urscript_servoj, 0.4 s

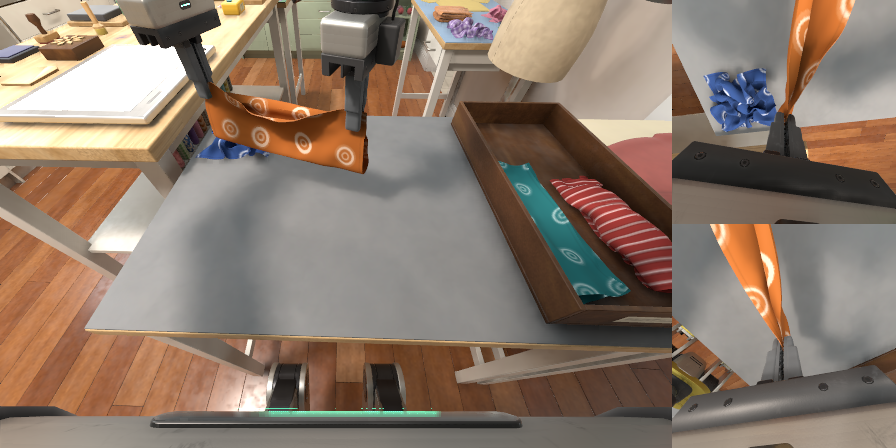R joints 109 16 -90 85 -72 97 2, 441 -26 169, 0 0 -100, 93 -37 0, 3. L joints 115 32 -106 68 -70 95 -78, 538 218 169, 0 0 -100, -93 37 0, 3. Torso joints 286. Base. Head 0 53. Camera 114 0 351, 61 0 -80, 0 -100 0
servoj([1.9037, 0.2849, -1.5646, 1.4793, -1.2558, 1.7003, 0.0287]) # right
rq_move(249) # right
servoj([2.0010, 0.5604, -1.8530, 1.1943, -1.2176, 1.6618, -1.3559]) # left
rq_move(248) # left
set_torso([0.286])
set_base([0.000, 0.000, 0.0000])
set_head([0.0009, 0.9204])

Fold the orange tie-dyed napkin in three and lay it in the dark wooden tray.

servoj([1.9167, 0.1950, -1.5669, 1.4518, -1.2449, 1.6804, 0.1959]) # right
rq_move(242) # right
servoj([1.9758, 0.5519, -1.8461, 1.0837, -1.2394, 1.6810, -1.5590]) # left
rq_move(243) # left
set_base([0.000, 0.000, -0.0005])
